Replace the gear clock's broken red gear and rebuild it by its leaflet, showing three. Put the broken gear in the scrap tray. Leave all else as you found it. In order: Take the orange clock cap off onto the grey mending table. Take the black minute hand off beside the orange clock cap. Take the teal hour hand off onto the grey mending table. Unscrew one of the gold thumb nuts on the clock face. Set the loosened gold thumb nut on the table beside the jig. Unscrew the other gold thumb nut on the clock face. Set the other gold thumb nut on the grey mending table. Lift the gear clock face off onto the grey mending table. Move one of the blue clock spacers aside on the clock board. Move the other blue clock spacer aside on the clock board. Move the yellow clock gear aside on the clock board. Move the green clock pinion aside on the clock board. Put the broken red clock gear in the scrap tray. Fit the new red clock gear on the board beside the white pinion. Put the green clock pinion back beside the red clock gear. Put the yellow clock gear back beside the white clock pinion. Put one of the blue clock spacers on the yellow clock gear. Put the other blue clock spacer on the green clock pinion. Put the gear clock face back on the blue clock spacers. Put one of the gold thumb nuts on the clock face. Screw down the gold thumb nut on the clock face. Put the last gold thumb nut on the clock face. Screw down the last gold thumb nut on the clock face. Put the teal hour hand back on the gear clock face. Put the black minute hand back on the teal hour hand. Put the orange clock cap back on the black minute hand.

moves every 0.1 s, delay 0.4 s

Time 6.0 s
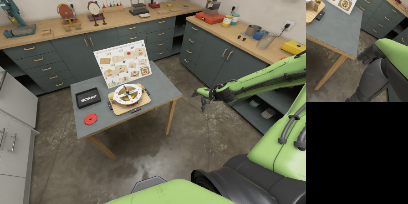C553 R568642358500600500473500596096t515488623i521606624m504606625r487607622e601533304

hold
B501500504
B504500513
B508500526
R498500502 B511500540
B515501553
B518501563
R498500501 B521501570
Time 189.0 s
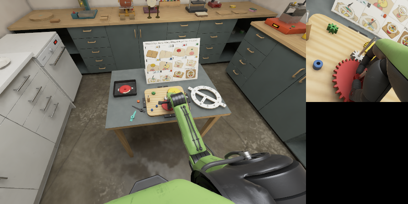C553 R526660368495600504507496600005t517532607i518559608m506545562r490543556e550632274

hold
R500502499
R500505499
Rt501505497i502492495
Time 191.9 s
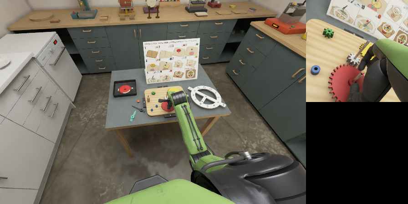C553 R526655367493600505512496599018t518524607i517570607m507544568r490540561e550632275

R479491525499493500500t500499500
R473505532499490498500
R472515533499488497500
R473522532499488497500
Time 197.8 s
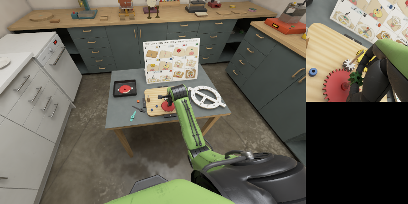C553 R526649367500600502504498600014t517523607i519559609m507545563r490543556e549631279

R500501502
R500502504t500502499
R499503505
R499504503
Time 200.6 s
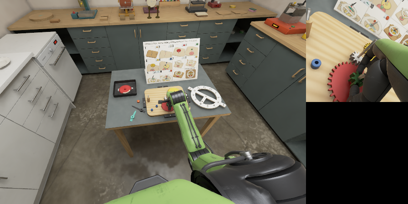C553 R526660369500600502502498600018t517520607i518560609m507545564r490542557e549632276

Rt501504495m500500506r500499505
R499498500i500497500m499499505r500500504
R499493500t501504498
R499486500t500504499
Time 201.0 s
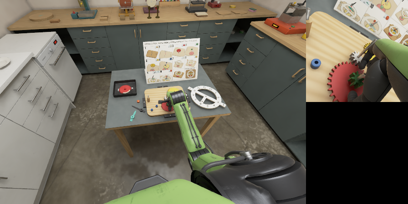C553 R527660369500600502502498600033t515512612i516575608m507544568r490541561e549632276

R500479500500501500500t500502500
R500474501t500504499i500496499m500500499r500500499
R501471502500502500500t501506499i501494498m501500497r500500497
R503474506500503500500t501508498i501492497
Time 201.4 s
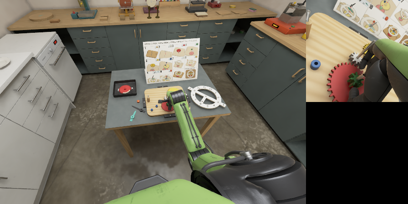C553 R526658369500600502503498600027t516517607i516573608m506544574r490540566e549632276

R510488518499505500500t501500500i499503501m500500501r500500501
R517503532499507500500t500497501
R522514540499508500500i499506502
R523517541499508500500
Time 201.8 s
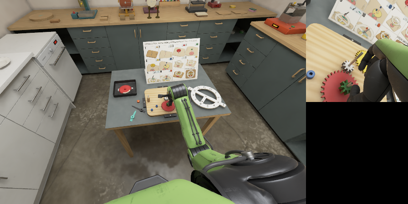C553 R527647369500600502505498600019t516523606i517568606m506544572r490540564e549630280

R522516538499507500500
R519514532500505500500
R515510524500503500500
R510507516501502500500
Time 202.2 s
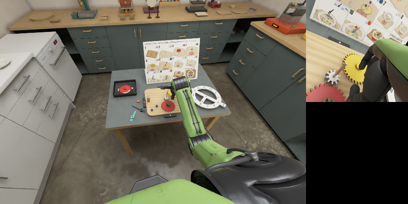C553 R533649382500600501515499599022t517521606i517572608m506544574r490540566e550626289

R506503508
hold
R501500500500500500500
hold
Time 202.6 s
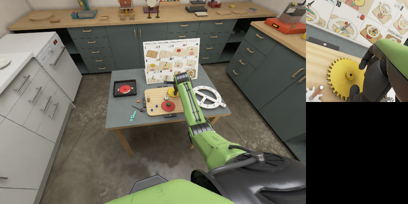C553 R540654394500600499521501598022t517521607i517573608m506544574r490540566e550619299

hold
R498505502
R497510503500498500500
R496515503
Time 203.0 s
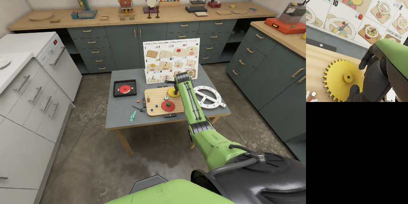C553 R541655396500600500522500598022t517521607i517573608m506544574r490540566e551618300

R496516503500498500500t500504500i500496500
R497514502500498500500t501505500i501495500
R499510501i501495500
R500505500i501495500
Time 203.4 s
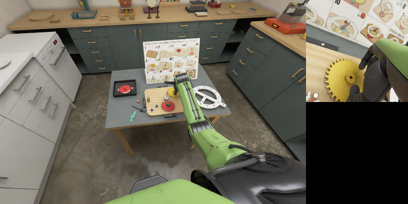C553 R540657397500600500521500598022t517521607i517573608m506544574r490540566e550618301

Rt500502500i500495500
Ri500495500
Rt500503500i500495500
Rt500503500i501495500
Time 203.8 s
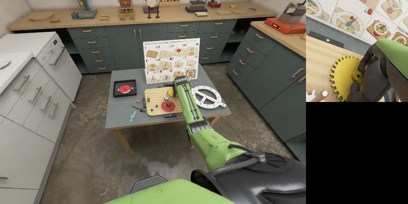C553 R540663397500600500519500598015t517526607i517568608m506544574r490540566e549618301

Rt500504500i500497500
Rt500501499i500498499
Rt501504498i501495497m500500498r500500498
Rt501506496i502492495m500500497r500500497
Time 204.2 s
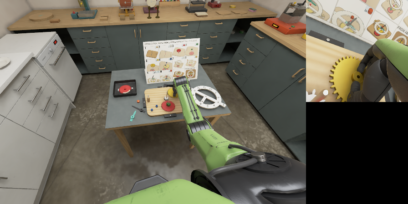C553 R540663397500600500519500598010t517528607i518562608m506543574r490540566e549618301

Rm500500497
Rt500508497i501491496m500500497r500500497
Rt500507497m500500497r500500497
Rm500500497
Rm500500497r500500497
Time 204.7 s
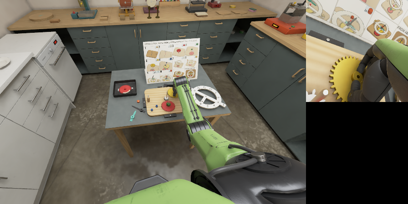C553 R540663397500600500519500598008t518530606i518562608m506544572r490541564e549618301

hold
R500497500m500500497r500501497
R500493500
R500487500500501500500m500500497r500501498
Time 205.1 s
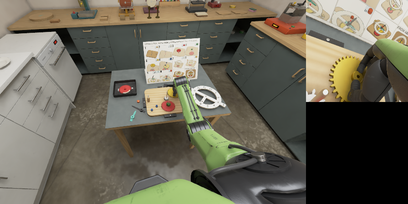C553 R540663397500600500519500598008t518530607i518562608m506544568r490541561e549618301

R499483500
R498475499500501500500
R497469498500501500500m500502499r500501499
R494461495
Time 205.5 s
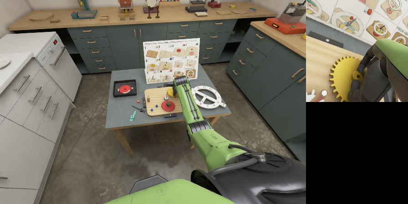C553 R540661397500600500519500598008t518530607i518562608m506544565r490541558e549618301

R490458491
R482467482502496500500
R475481475503491499500
R473496473502490499500
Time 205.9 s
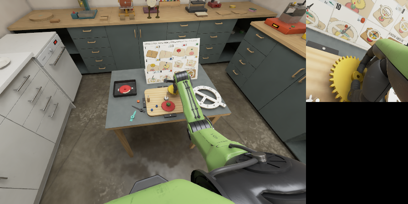C553 R539652397500600500520500598008t518530607i518562608m506544563r490542556e549617302

R475503477501491500500
R480507482499493500500
R487505488499495500500
R493502494
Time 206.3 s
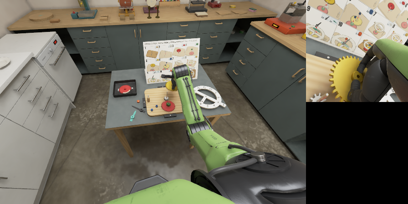C553 R533639390500600503515497599009t518530607i518562608m506546563r490543556e548619299

R497501498
hold
hold
hold
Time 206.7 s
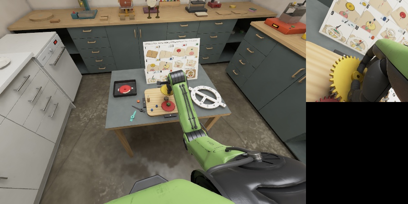C553 R525640383500600503504497600009t518530607i518562608m506546563r490543556e545624293

hold
R499503500
R499506500
R500507500500499500500
R500506500
hold
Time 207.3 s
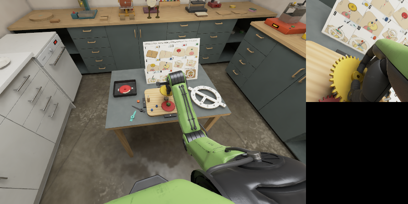C553 R524640382500600503504497600009t518530607i518562608m506546563r490543556e544624293

hold
Rt499506497i502490495
hold
R499501500
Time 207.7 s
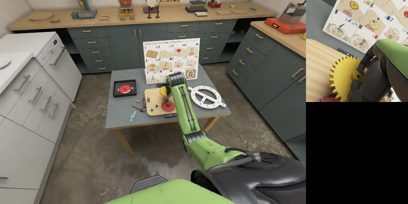C553 R524643382500600503503497600009t518530607i518562608m506546563r490543556e544625292

R500505500
R500510500
R500515499500501501500
R499518500
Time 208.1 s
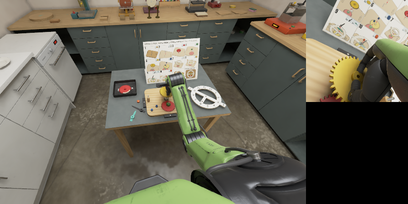C553 R524643382500600503503497600009t518530607i518562608m506546563r490543556e544625292

R500516499
R500512499501500501500
R500508500
R500507500
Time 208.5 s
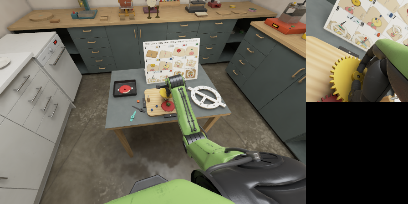C553 R524647383500600503503497600009t517530607i518562608m506546563r490543556e545625291

hold
R500502499
hold
hold
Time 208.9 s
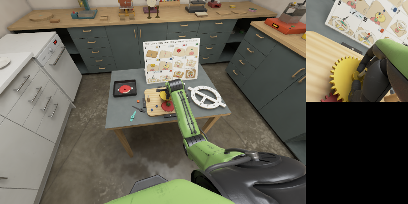C553 R524652383498600504504496600009t517530607i518562608m506546563r490543556e545626289

R500500500499501501500
R500500500500502501500
R500500500500502502500
R500499499500502502500
R500499500500502502500
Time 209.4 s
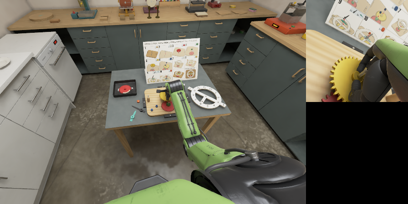C553 R524653382498600504504496600009t517531607i518562609m506546563r490543556e545627288

R500500500500502501500
R500500499500501501500
hold
hold
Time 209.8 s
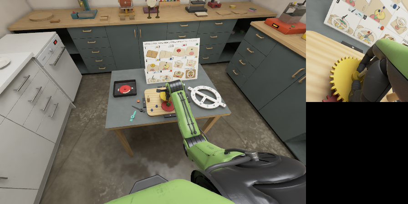C553 R524653382496600503507497600009t517531607i518562609m506546563r490543556e545627289

R499503500
R499506500
R500507499
R500507499
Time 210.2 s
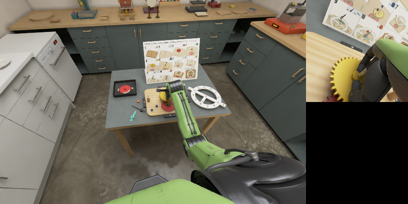C553 R524654382495600504509497600009t517530607i518562609m506546563r490543556e545627288

R500505500
hold
hold
hold
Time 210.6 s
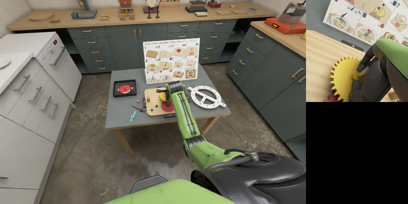C553 R524655383495600504509497600009t517531607i518562609m506546563r490543556e545627288

R499500500500499500500
R499501500500498499500
R499502500500498498500
R499503500500497498500
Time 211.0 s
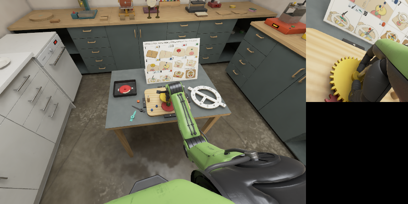C553 R524657382495600503509497600009t517530607i518562609m506546563r490543556e545627288

R499504500500497498500
R500504500
R500503499500499499500
hold
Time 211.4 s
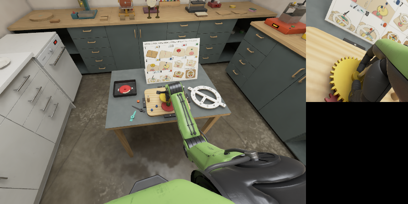C553 R524657383496600503506497600009t517530607i518562609m506546563r490543556e545627288

hold
Rt501504498i501492496
R500499500t500502500i500497499
Rt500499500i500501500
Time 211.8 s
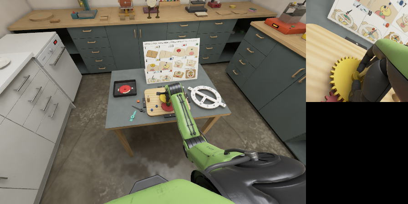C553 R524659382498600503504497600009t517531607i518562609m506546563r490543556e545627287

R500498500
R500494500t500498500i500502500
R500488500t500497500i500503499
R500481500500501500500t499494500i499507499m500499502r500499502
